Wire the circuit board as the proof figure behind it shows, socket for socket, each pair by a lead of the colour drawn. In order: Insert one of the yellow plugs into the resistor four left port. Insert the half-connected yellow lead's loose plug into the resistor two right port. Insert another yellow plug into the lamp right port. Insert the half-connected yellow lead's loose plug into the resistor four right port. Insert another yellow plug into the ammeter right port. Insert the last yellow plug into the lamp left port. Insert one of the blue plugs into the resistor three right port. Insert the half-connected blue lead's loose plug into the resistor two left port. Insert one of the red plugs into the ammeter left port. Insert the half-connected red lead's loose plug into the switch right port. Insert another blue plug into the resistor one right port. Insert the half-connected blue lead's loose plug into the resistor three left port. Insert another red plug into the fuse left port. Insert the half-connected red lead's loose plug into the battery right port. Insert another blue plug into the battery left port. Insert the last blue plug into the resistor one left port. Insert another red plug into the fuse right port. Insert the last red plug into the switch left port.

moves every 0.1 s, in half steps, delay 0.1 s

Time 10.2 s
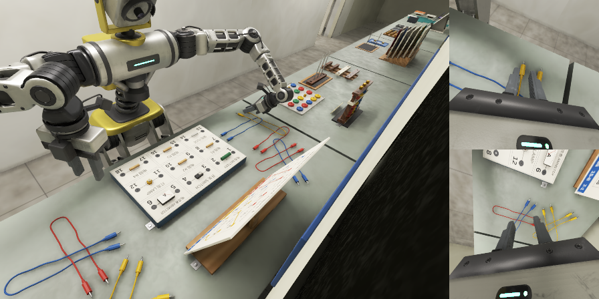C542 R435609338500600500598500480038e364569339 L541659498436567538551500586021e535585523

L484534507
L492518506
L498508502
hold
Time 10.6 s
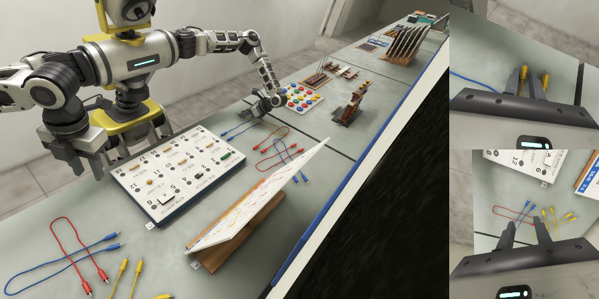C542 R435609338500600500598500480038e364569339 L538666500436567538551500586021e535587523

hold
L500502500500500500479
hold
hold
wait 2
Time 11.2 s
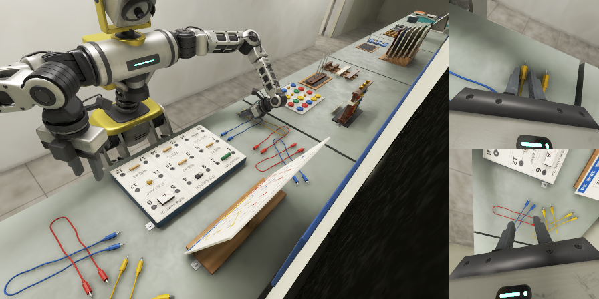C542 R435609338500600500598500480038e364569339 L538666500436567538551500586011e535587523

hold
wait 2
L498478494494506494500
L497454484490514490500
L488438458481524485500
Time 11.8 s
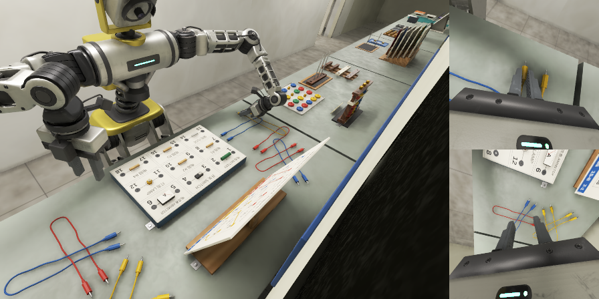C542 R435609338500600500598500480038e364569339 L537663499439569538554501584011e534586524

L479434431473532483500
L467444415467538483500
L459458408462540487500
L453468406462540489500
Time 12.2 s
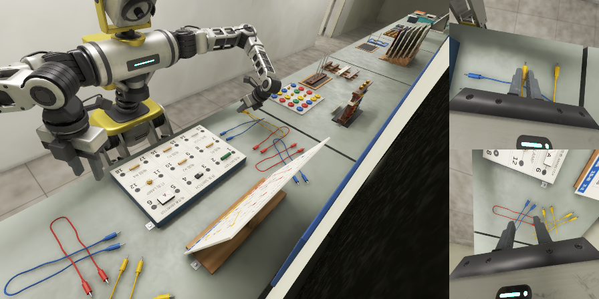C542 R435609338500600500598500480038e364569339 L532651484458584535573508567011e531583529

L449474406462542491500
L445482408464544495500e519482467
L443486410464544497500
L441488414464544499500
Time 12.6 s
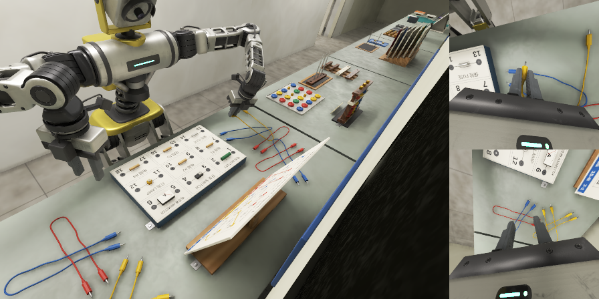C542 R435609338500600500598500480038e365570339 L520646462475595520593518533011e536579522

L439490416464546501500
L437492418466546503500
L435494418466546503500
L433494419466546505500e518490437
